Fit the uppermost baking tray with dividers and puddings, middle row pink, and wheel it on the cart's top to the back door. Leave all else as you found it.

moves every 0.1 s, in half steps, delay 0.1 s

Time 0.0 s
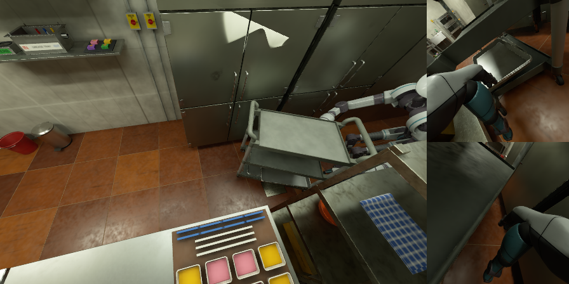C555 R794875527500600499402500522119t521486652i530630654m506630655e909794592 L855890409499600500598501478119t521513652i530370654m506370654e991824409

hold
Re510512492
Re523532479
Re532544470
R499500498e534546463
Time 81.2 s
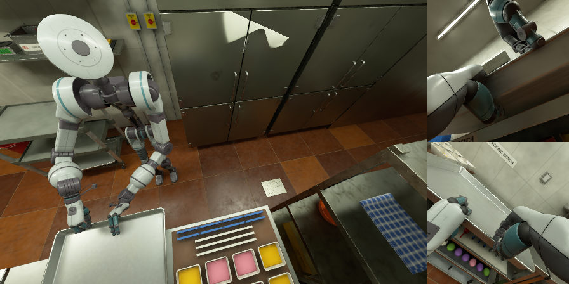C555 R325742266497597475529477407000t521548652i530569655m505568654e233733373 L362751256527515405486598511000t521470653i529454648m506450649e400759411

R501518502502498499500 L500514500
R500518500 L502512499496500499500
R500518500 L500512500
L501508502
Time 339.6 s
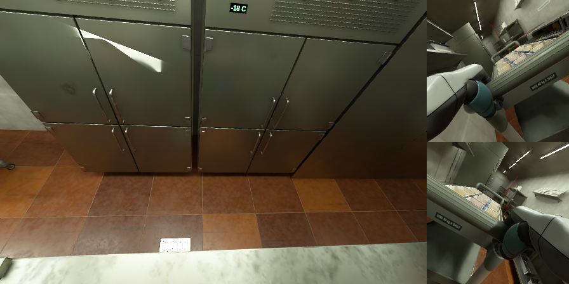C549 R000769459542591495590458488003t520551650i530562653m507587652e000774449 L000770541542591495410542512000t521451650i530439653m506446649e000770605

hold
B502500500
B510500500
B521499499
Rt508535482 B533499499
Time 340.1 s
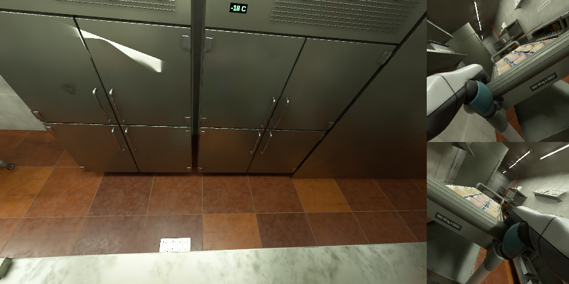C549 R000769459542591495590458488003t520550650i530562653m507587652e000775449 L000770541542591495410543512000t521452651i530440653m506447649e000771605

Rt507535483i498476488m499496499 B543499499
B553499499
B559498498
B563498498
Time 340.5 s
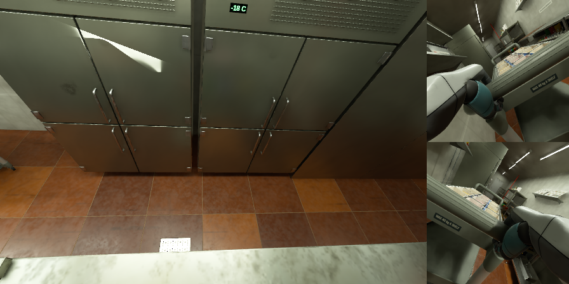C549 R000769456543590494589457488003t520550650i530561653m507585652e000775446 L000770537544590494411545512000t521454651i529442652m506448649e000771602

B565498499
B565499499
B562499499
B558499500
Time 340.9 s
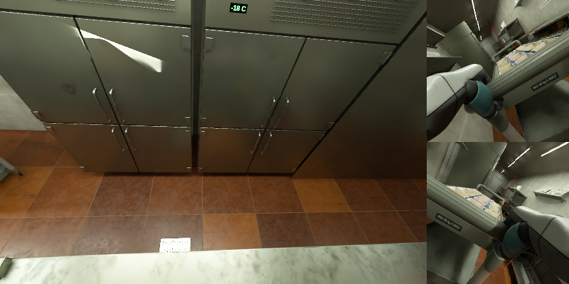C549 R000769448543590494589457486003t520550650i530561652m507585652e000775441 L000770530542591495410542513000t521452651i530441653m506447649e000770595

B552499500
B545499500
B535499500
B524500500
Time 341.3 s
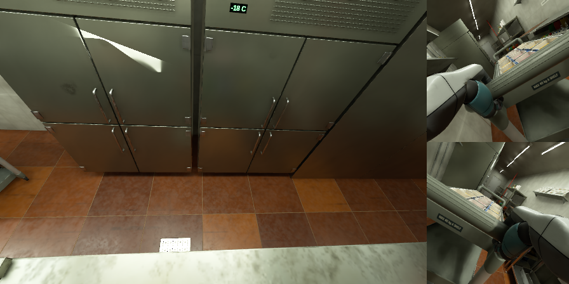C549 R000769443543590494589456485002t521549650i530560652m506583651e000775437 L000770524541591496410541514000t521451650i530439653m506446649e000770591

B512500500
B505500501
B506499501
B514497501
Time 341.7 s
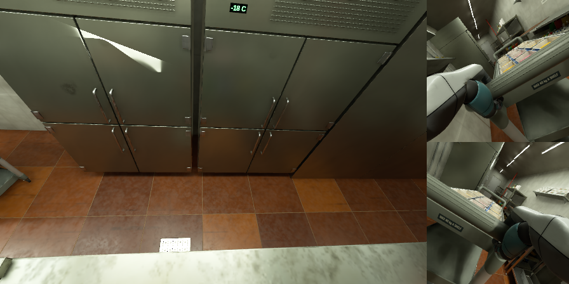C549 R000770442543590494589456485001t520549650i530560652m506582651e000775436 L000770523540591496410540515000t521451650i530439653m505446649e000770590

B524495501
B532494501
Ri498480489 B539493501
B546492500
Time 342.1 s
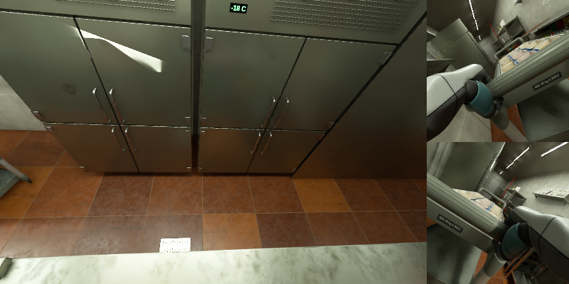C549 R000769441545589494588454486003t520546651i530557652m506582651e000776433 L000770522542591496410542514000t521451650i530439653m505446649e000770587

B551490501
B555489501
B560489502
B564488502
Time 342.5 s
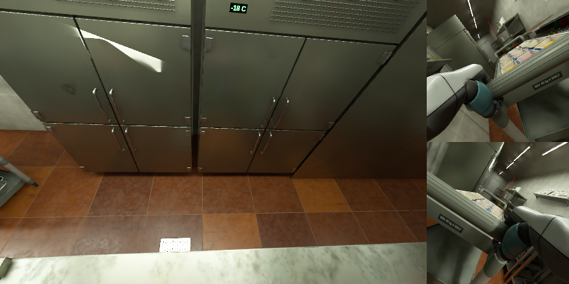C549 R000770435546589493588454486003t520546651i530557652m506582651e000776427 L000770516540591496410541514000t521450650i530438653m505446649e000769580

B566488502
B568487502
B569487502
B570487503
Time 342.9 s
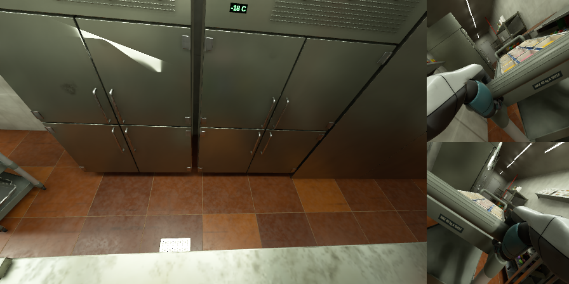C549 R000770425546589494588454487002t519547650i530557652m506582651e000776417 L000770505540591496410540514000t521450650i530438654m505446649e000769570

B569488503
B567488502
B564488502
B561489502
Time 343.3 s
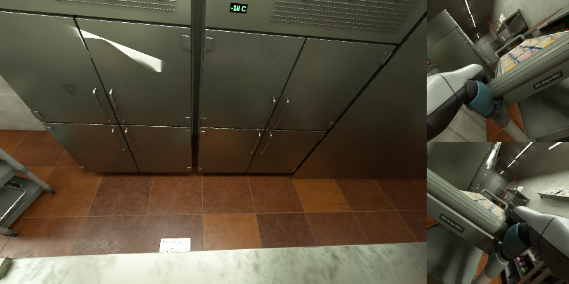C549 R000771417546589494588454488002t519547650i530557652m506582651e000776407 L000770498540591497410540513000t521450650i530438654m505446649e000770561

B556490502
B551490501
B546491501
B539493501
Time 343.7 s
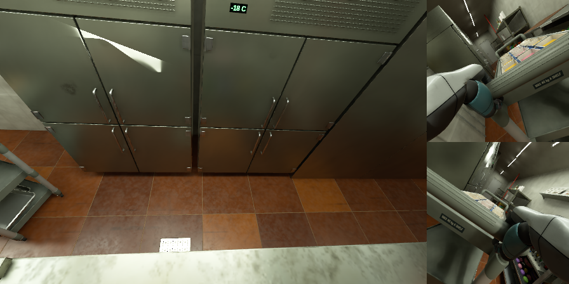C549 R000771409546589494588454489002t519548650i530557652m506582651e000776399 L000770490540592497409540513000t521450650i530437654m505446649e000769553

R495494503500500500500 L493496504499500498500 B489502500
hold
Rt508533483i498473486m500498499 L458492519
Rt509529485i498470485m500497499 L453492519
